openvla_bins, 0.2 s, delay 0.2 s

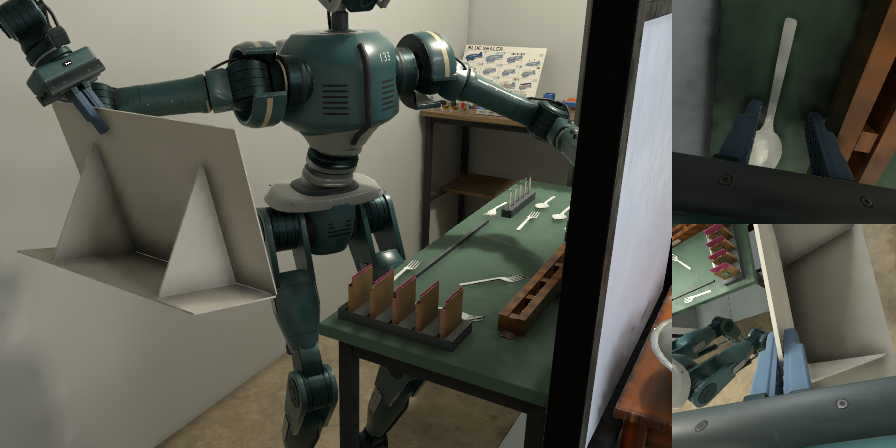R -383 -165 1129, 58 80 16, -53 53 -66, 3. L 532 113 1439, -5 96 26, -84 -18 52, 41. Base. Camera 623, -1 -94 -34

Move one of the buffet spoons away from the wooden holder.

128 128 128 128 128 128 0 128 128 128 128 128 128 5 128 128 128
